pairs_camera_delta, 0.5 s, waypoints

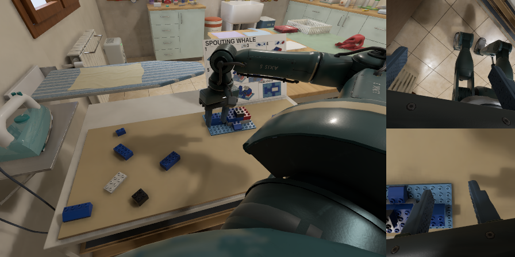R 77 -26 583, -1 73 68, -91 28 -31, 47. L -391 196 56, 0 74 68, 71 -48 52, 110. Base. Head -45 43. Camera 1308, 0 -74 -68

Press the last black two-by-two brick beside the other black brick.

R: position x=-145 y=+96 z=-104 rotation rx=-0.2 ry=-10.9 rz=-10.5 | L: position x=+0 y=+0 z=+0 | base forward=+0 left=+0 turn_left=+0.0
